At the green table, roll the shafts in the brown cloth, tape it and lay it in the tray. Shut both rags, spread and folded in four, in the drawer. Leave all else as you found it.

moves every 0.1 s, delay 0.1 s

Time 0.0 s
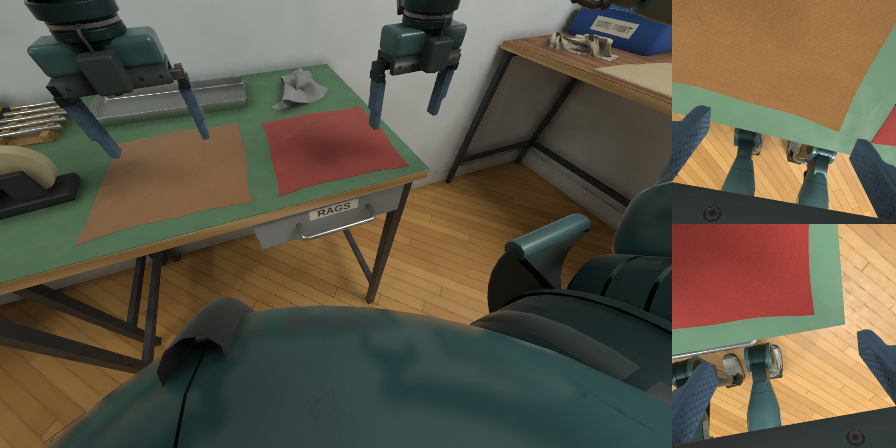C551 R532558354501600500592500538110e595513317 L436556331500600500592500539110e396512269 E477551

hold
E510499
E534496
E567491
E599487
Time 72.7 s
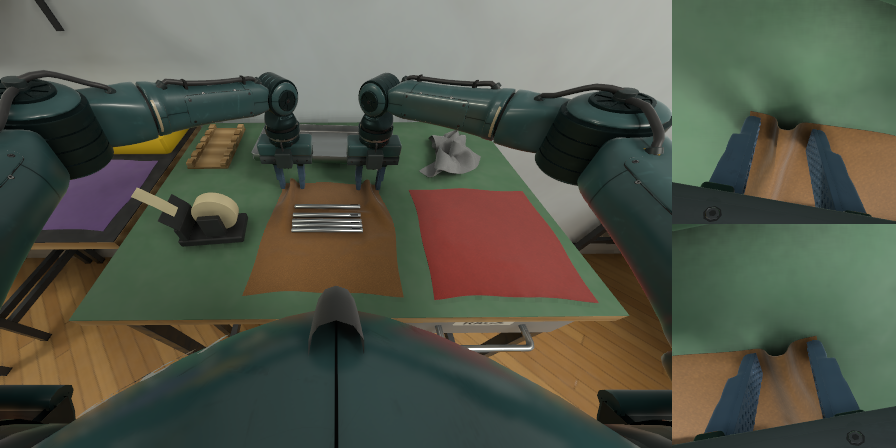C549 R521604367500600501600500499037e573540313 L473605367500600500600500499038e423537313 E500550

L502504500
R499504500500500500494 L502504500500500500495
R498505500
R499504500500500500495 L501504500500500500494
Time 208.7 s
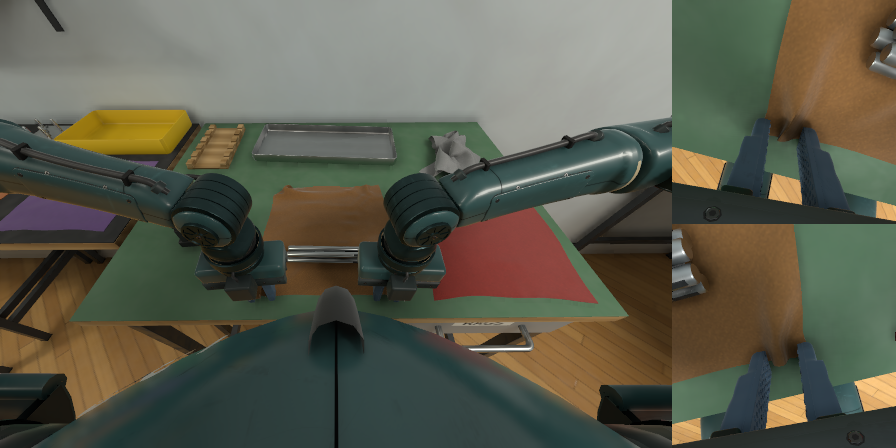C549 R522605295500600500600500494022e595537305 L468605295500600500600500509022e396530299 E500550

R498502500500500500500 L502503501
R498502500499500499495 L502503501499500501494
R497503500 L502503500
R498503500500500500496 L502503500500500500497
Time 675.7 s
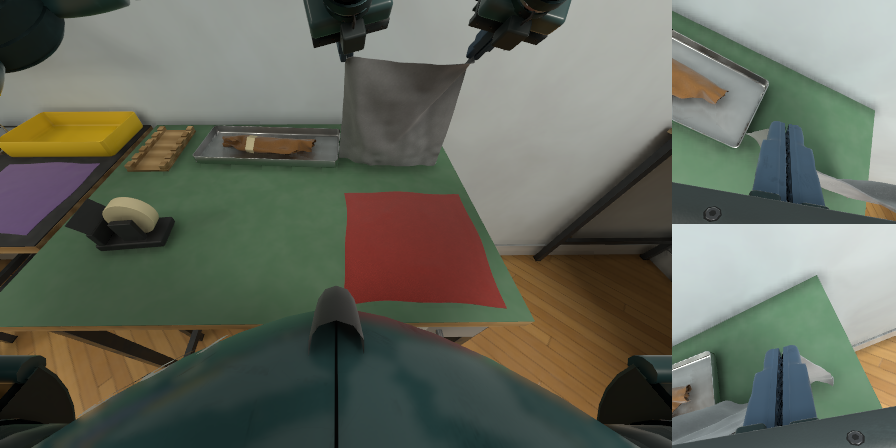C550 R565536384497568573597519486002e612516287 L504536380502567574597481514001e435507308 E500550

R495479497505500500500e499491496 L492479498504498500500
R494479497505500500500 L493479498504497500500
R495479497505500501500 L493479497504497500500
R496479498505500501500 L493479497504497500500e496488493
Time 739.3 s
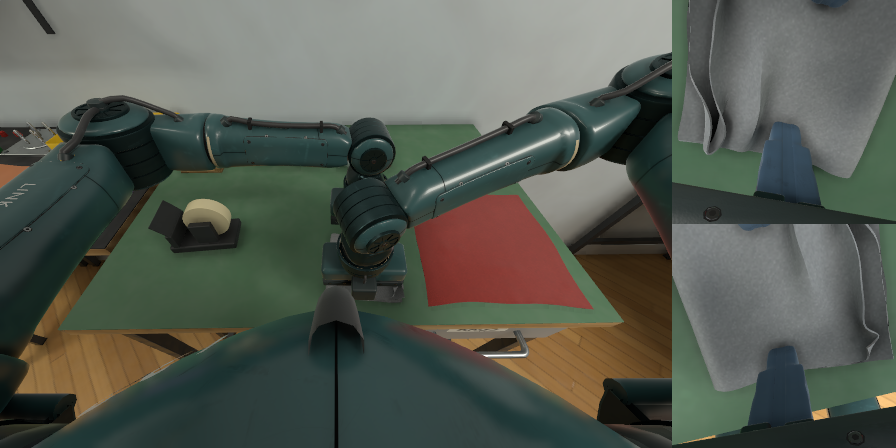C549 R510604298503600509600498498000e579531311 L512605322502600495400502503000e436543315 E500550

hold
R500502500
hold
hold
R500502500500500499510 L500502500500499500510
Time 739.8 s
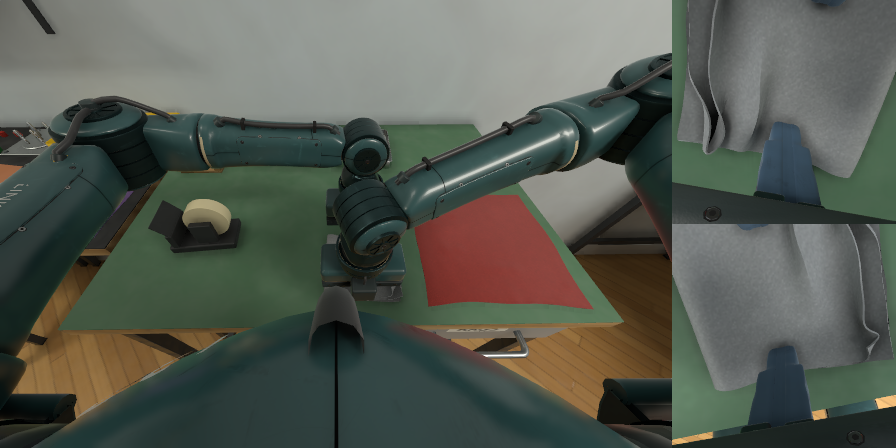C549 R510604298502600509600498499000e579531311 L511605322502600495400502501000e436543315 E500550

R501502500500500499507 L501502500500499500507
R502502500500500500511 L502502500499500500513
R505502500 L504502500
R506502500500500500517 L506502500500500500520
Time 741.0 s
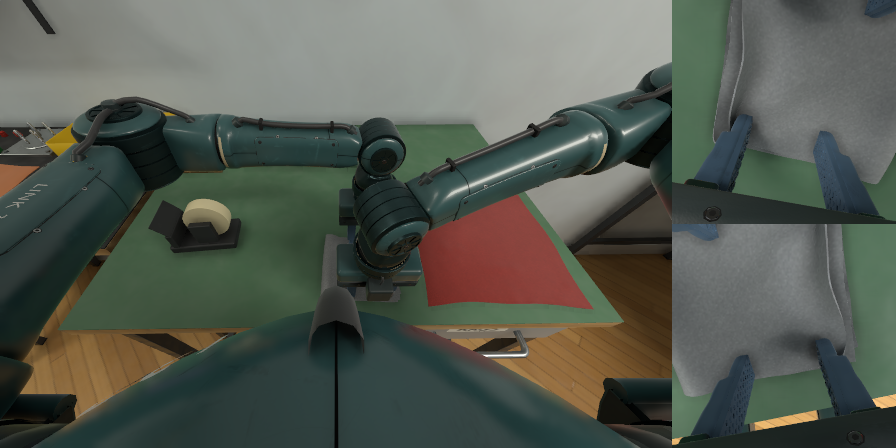C549 R516604298502600509600498499056e586531309 L517605322502600495400502501056e442544316 E500550

R507502500 L506502500
R505502500500500499505 L505503500499500500505
R504502500 L504503500
R503502500
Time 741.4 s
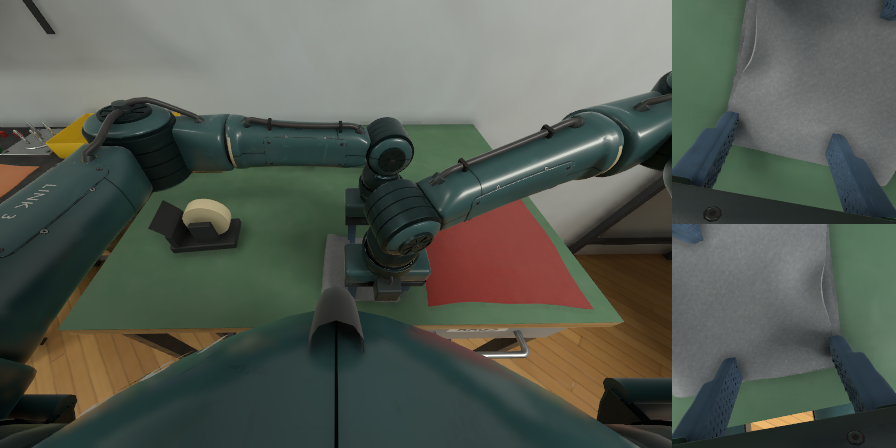C549 R518604298501600509600499499070e588531308 L519605322502600495400502501070e444544316 E500550

hold
L501502500
hold
hold
hold
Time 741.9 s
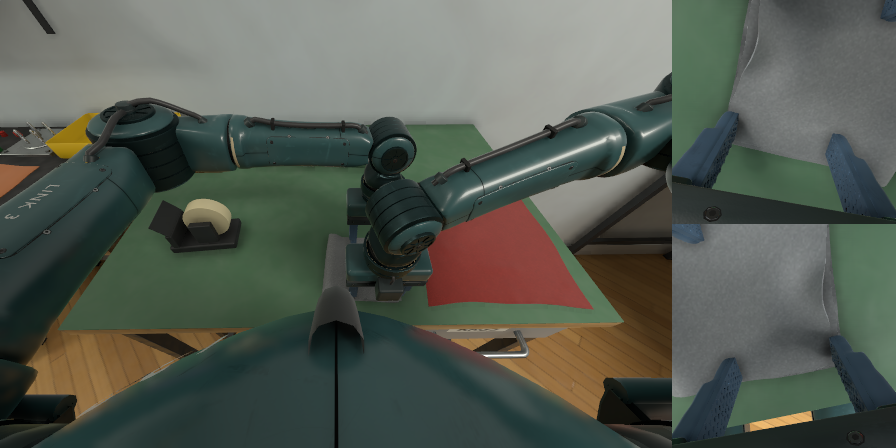C549 R518604297501600509600499499070e588531308 L519605322502600494400502501070e444544316 E500550

R501497500 L500497500
R502490501500499499497 L499490500500499500497
R504483503500497499496 L494482504501496500500
R506479505499494500500 L488478507500493500496
R510483510499490500500 L480483512500488501500
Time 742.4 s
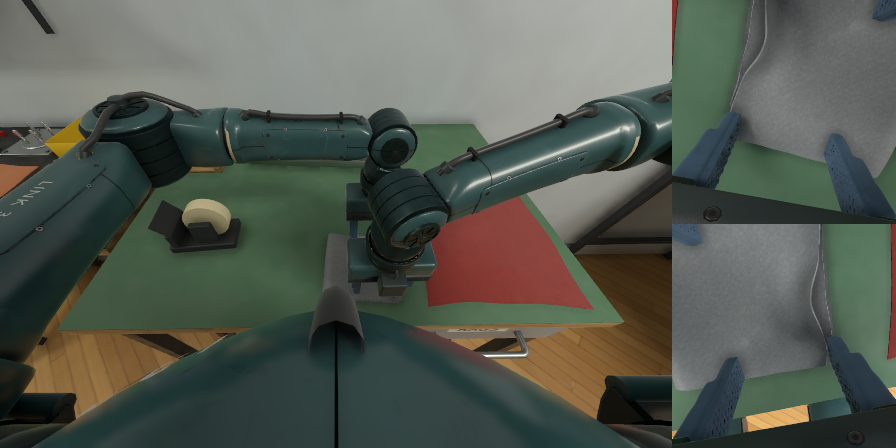C550 R519599298502600509600498502066e591527306 L517600323502600495400502497065e441541316 E500550

R514489513499487499495 L473489516500484502496
R515492514498486499500 L470492517500483501500
R514492514498486499496 L469492517500483501496
R513493515499486499500 L469492518500483502500e477492496
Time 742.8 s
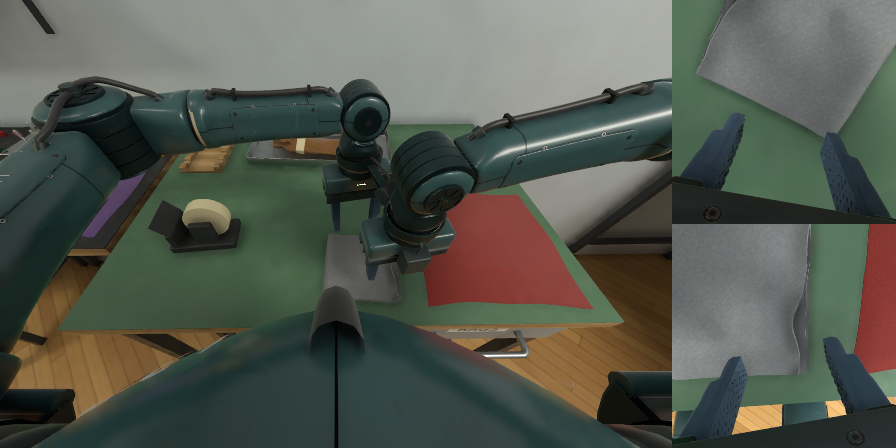C550 R525594304501600507598498521057e599526301 L506595330501600495403500475057e431539315 E500550

R512494515499485499497 L471493518499483502500
R510495517498485499500 L473494517500483501500
R508496519498485499500 L475495516500483501497
R505497522499484500500e502499498 L479497514500483501500
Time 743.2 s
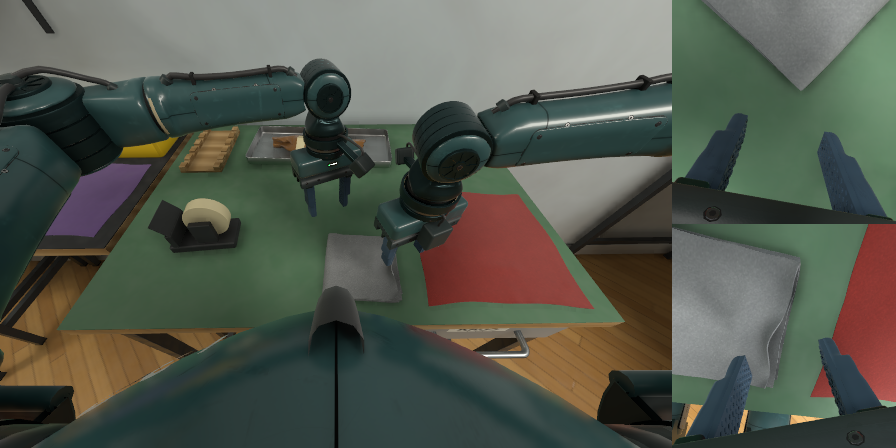C550 R530591311501600505591497542054e603527298 L494592337501600495413498451054e423536313 E500550

R502498524499483500500 L484499512500484501500
R499499525499483500500 L485500510501484501500
R497500526499482500497 L485500511501484501497
R497500527499482500500 L485499512500484501500
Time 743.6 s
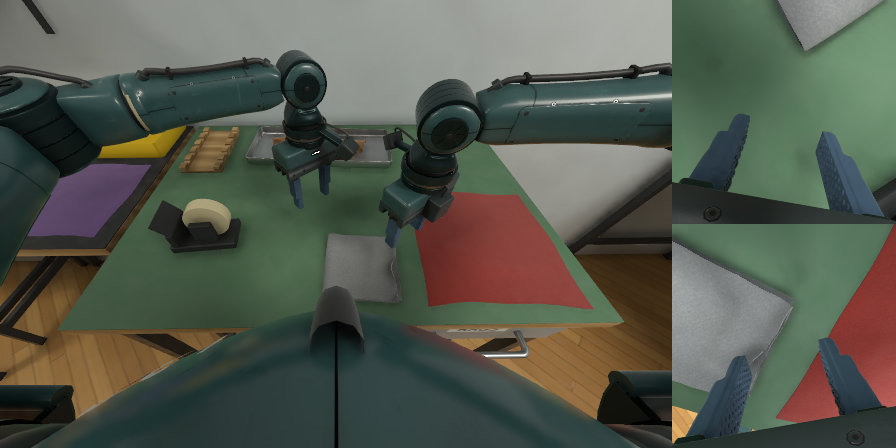C550 R531590321500600503577498564054e602527299 L486591342500600496428497431051e418536312 E500550

R497500527499483500500 L485500512500484500500
R497500527499483500500 L485500511500484500500
R497500527499483500497 L485500511501484501500e493496497
R497500526499483500500 L485500512501485501500
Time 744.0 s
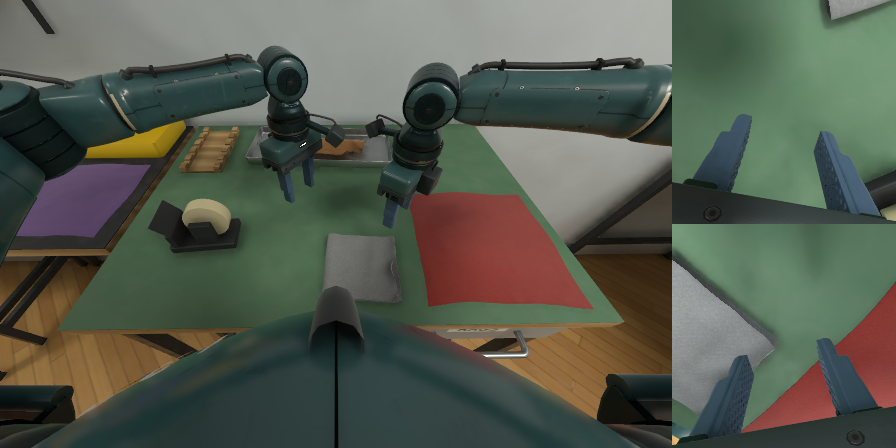C550 R530590333499600501558500582048e597529302 L480591347501600496447497415051e415536310 E500550

R497500526499482500500e486500508 L485500512500485500496
R497500527500482500500e485498508 L485501511500484500500
R497500527500483500500 L485500511500484501495
R497501527499483500500 L485500512500484501500
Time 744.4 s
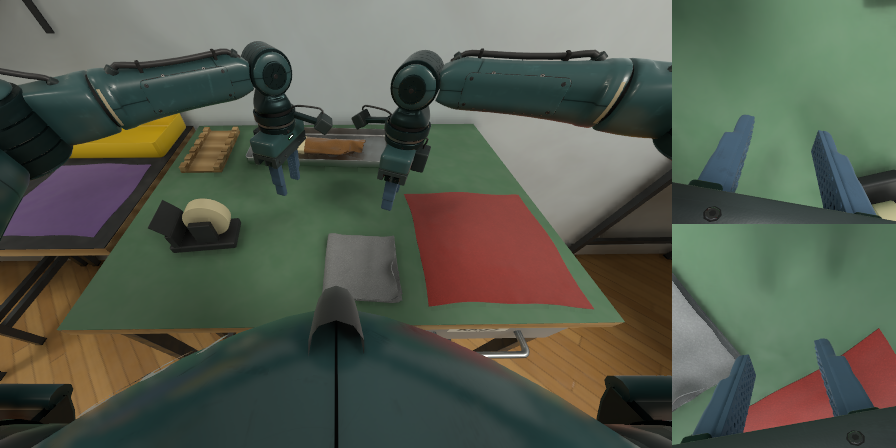C550 R529590345499600500535501594048e591530306 L473591353501600497468497405045e413535309 E500550

R497501527499483500496 L485500512501484501500
R497500526499483500500 L485500511501485501500
R497499524500484500500 L486500510500486500500
R498500518500488500500 L490500508500489500500
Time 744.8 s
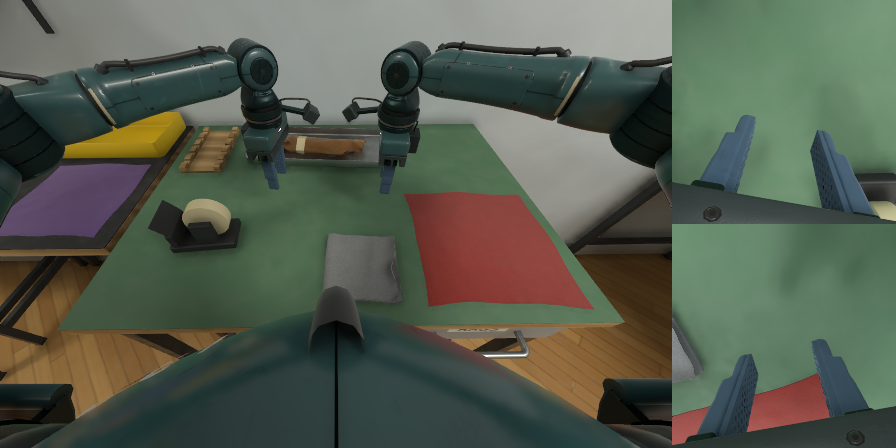C550 R527590356500600497510503599044e583532310 L467591358500600498491498400045e411536309 E500550

R499501511500493500500 L494500505500493500500
R500500505500497500500 L497500502
hold
hold
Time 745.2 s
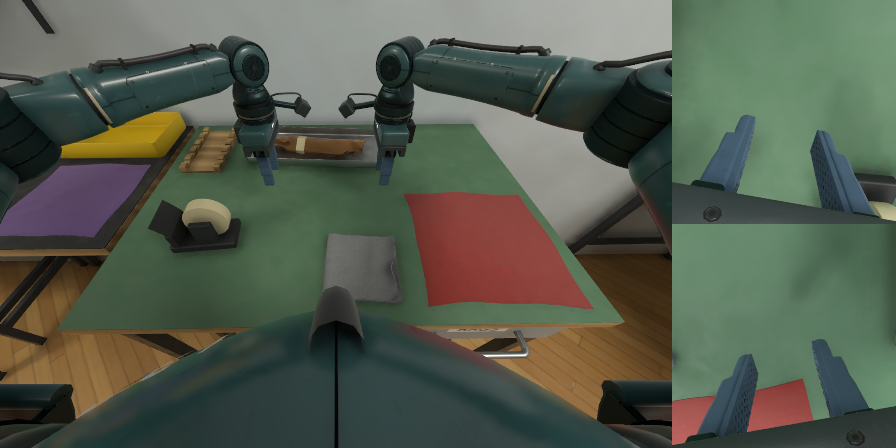C550 R527590360500600497500503600044e581532310 L464591359501600497500497400045e410536309 E500550

hold
hold
B500498500
B500494500
B499490499
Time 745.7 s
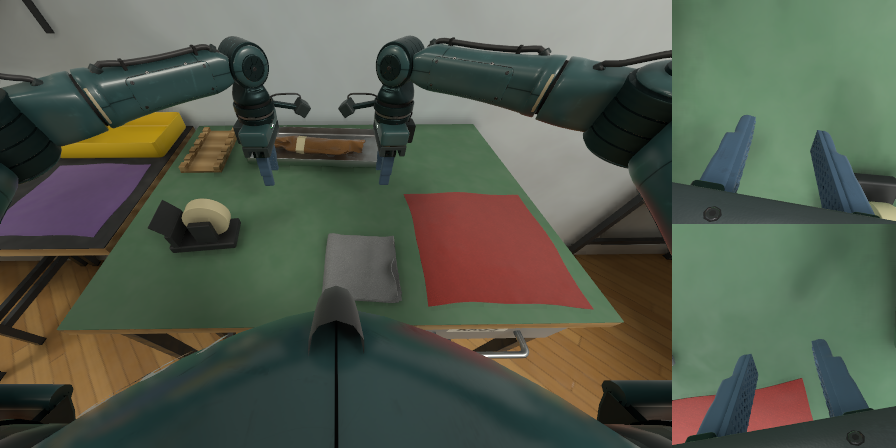C550 R527590360500600497500503600044e581532310 L464591359501600497500497400045e411536309 E500550

B499486499
B499483499
B499479499
B498476499
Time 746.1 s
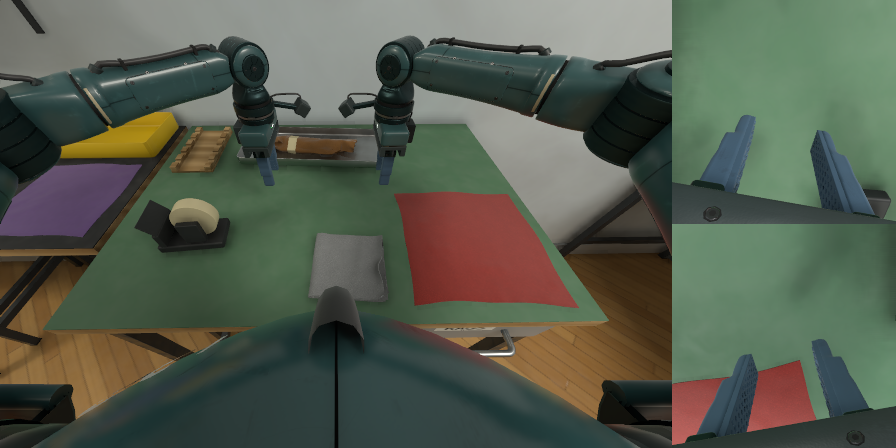C550 R527590360500600497500503600044e581532310 L464591359501600497500497400045e411536308 E500550

B498472499
B498470498
B498468498
B498466498
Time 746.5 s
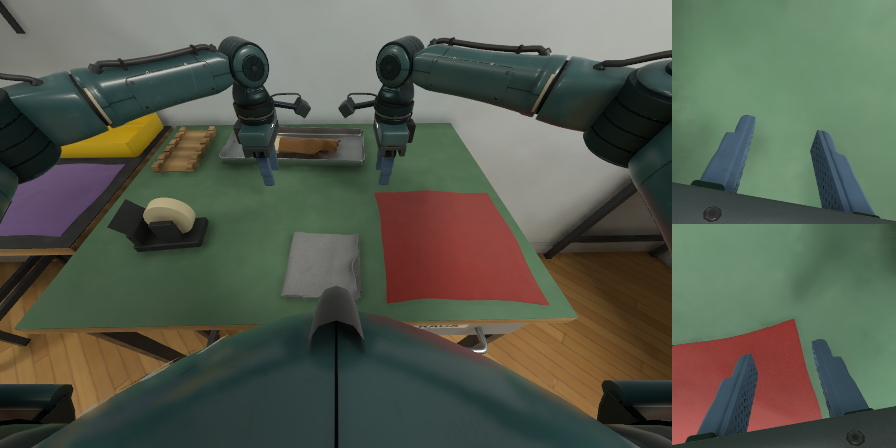C550 R527590360500600497500503600044e581532310 L464591359501600497500497400045e410536308 E500550

B498464498
B498462498
B497462498
B497462498
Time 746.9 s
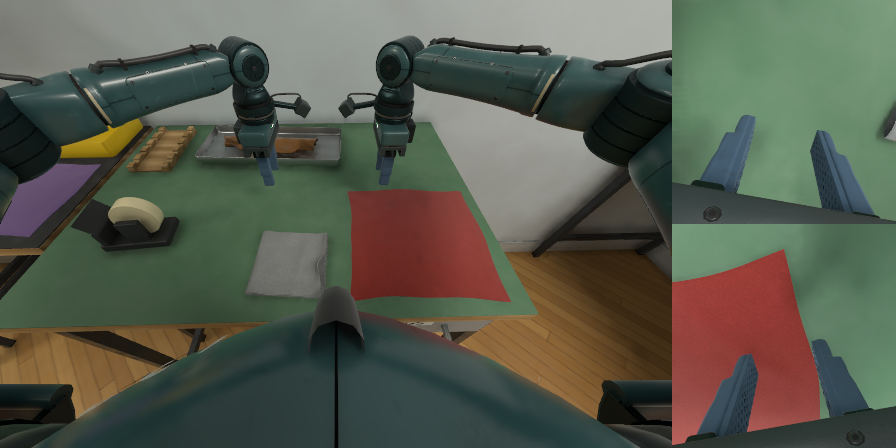C550 R527590360500600497500503600044e581532310 L464591359500600497500497400045e410536308 E500550

B497462498
B498462498
B498463498
B498464498
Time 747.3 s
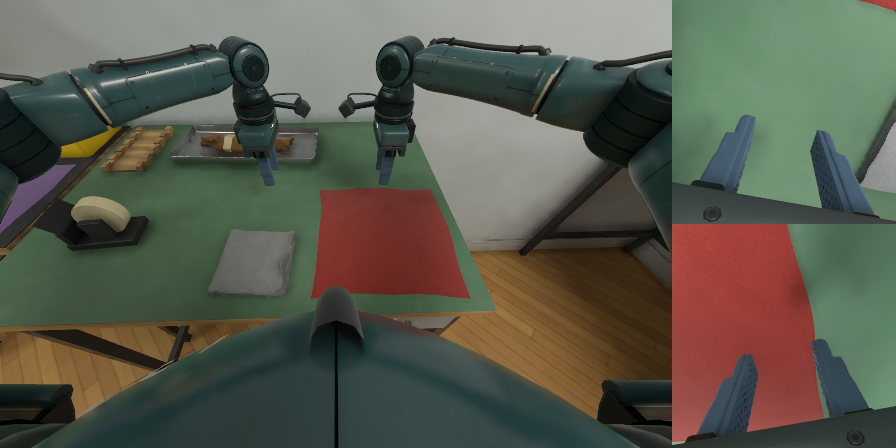C550 R527590360500600497500503600044e581532310 L464591359501600497500497400045e410536308 E500550

B498466498
B498468499
B498471499
B498474499
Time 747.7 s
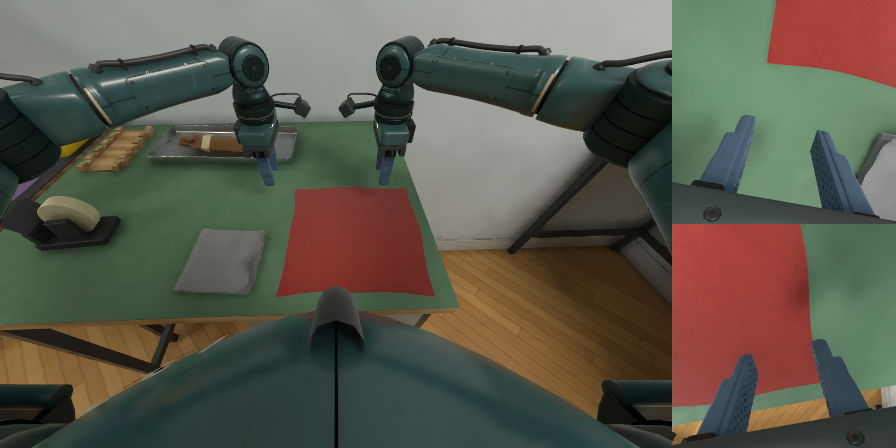C550 R527590360500600497500503600044e581532310 L464591359500600497500497400045e410536309 E500550

B498476498
B499479499
B499483499
B499488499
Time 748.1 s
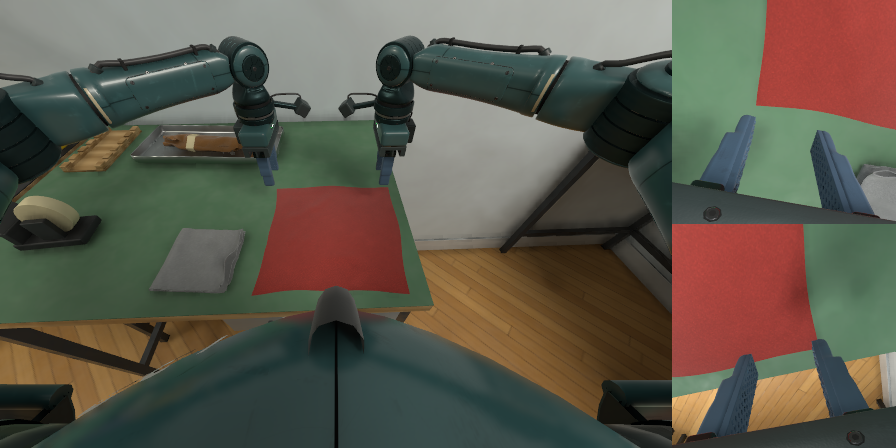C550 R527590360500600497500503600044e581532310 L464591359500600497500497400045e410536308 E500550

B499492499
B500495500
hold
hold
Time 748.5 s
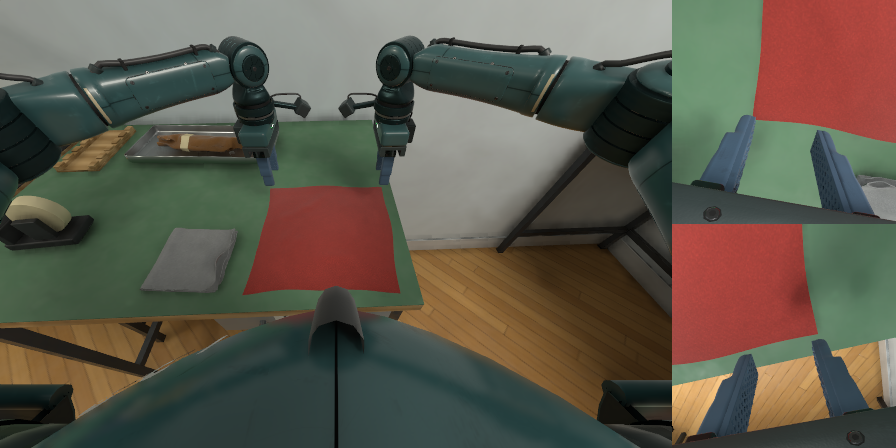C550 R527590360500600497500503600044e581532310 L464591359500600497500497400045e410536308 E500550

hold
hold
hold
R500503501 L500503501
R499506502 L500506501500499500500
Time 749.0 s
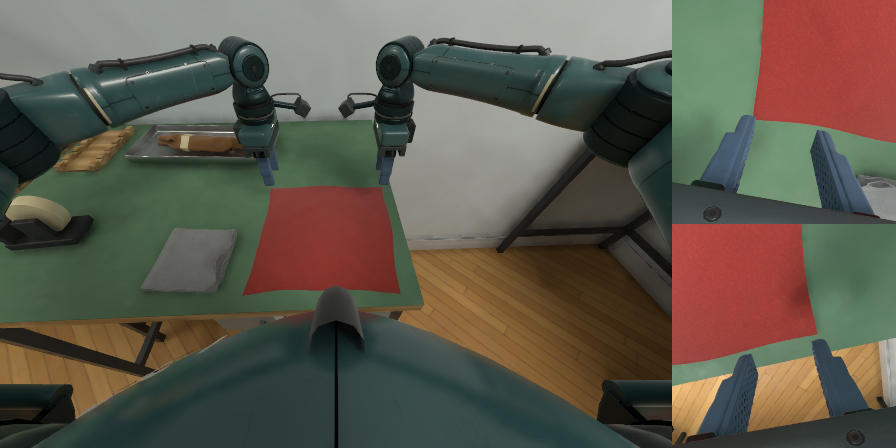C550 R527590360500600497500503600044e581532311 L464591360501600497500497400045e410536309 E500550

R499511503500499500500 L500511502
R498514505 L500514504500498500500
R498517505500499500500 L500516504500498500500
R498518505500498500500 L499518504500498500500
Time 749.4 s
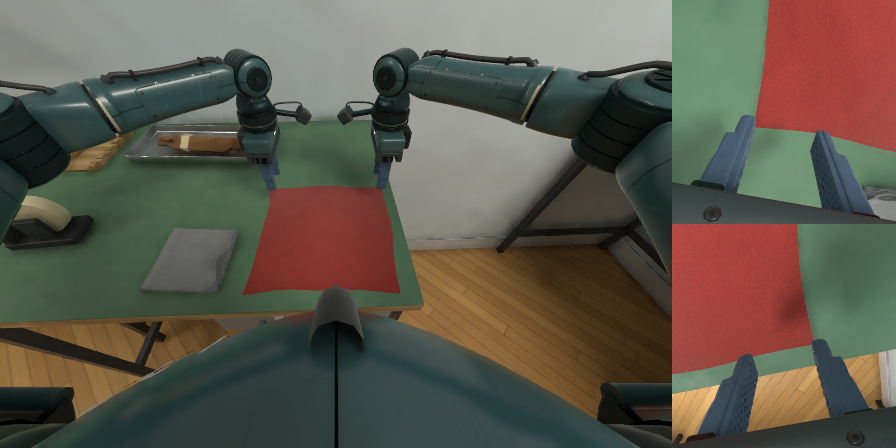C550 R526596362500600497499503600044e579536311 L464597361501600497502497400045e411539309 E500550

R498518504 L499518503
R499517503 L500516502500499500500
R500513501 L501512501
R500508500 L501508500
